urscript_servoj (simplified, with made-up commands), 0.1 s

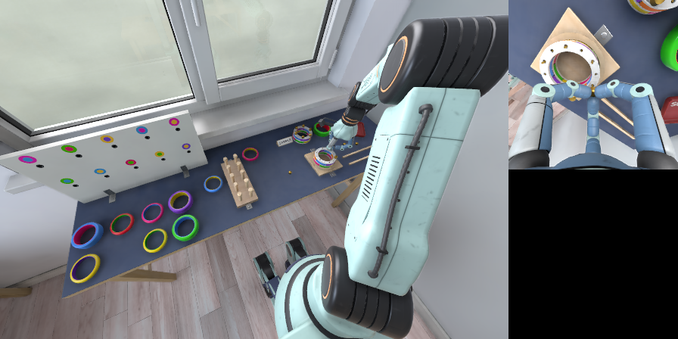R joints 41 28 97 10 48 27, 367 -335 68, 0 1 -100, 27 -96 -1, 7, tips 0 -12 132, 10 5 132, -10 5 132. Torso joints 183. Base. Camera 43 182 640, 51 -22 -83, -39 -92 0
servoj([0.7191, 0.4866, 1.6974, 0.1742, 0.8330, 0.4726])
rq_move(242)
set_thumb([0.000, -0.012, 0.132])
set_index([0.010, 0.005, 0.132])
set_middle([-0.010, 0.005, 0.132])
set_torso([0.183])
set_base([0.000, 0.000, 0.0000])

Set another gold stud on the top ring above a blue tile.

servoj([0.7163, 0.4902, 1.6998, 0.1747, 0.8271, 0.4747])
rq_move(255)
set_thumb([0.000, -0.007, 0.128])
set_index([0.003, 0.000, 0.127])
set_middle([-0.003, 0.001, 0.127])
